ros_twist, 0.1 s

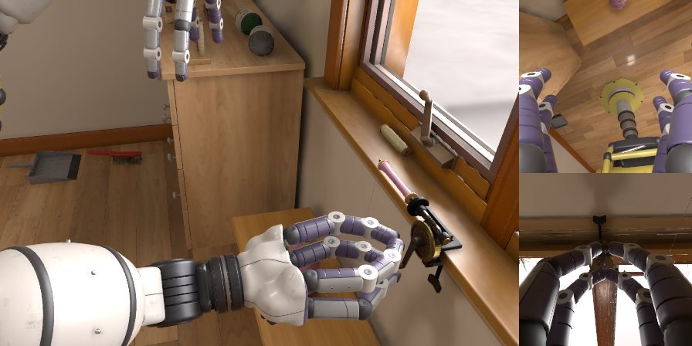R 1028 -352 -20, 97 22 1, -22 97 0, 8, tips 30 -17 234, 29 16 235, -29 9 233, -29 -10 233. L 671 78 167, 0 0 -100, -22 -98 0, 202, tips 29 117 235, 29 -117 235, -29 -117 235, -29 117 235. Camera 826 -844 480, 0 82 -57, 100 0 1

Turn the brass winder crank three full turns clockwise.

right_twist: {linear: {x: -0.025, y: 0.115, z: 0.076}, angular: {x: 0.00, y: 0.00, z: 0.00}}
right_gripper: {position: 0.000}
right_thumb: {thumb_x: 0.000, thumb_y: 0.000, thumb_z: 0.000}
right_index: {index_x: 0.000, index_y: 0.000, index_z: 0.000}
right_middle: {middle_x: 0.000, middle_y: 0.000, middle_z: 0.000}
right_ring: {ring_x: 0.000, ring_y: 0.000, ring_z: 0.000}
left_twist: {linear: {x: 0.000, y: -0.001, z: 0.000}, angular: {x: 0.00, y: 0.00, z: 0.00}}
left_gripper: {position: 0.202}
left_thumb: {thumb_x: 0.000, thumb_y: 0.000, thumb_z: 0.000}
left_index: {index_x: 0.000, index_y: 0.000, index_z: 0.000}
left_middle: {middle_x: 0.000, middle_y: 0.000, middle_z: 0.000}
left_ring: {ring_x: 0.000, ring_y: 0.000, ring_z: 0.000}
